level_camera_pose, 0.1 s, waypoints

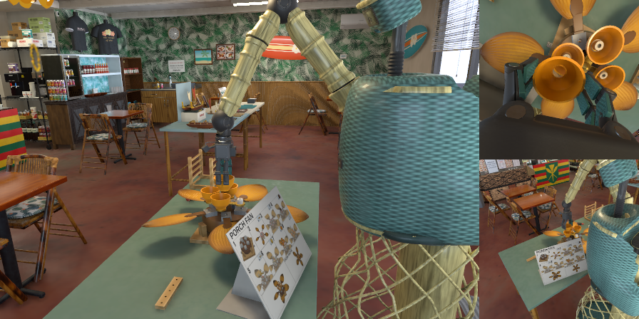R -71 450 1309, -1 100 0, 11 0 99, 80. Base. Camera 1491, -1 27 96, 100 2 0
R482612577499600500511500599080 B500500500

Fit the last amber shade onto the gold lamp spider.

R492615587500600500515500599079
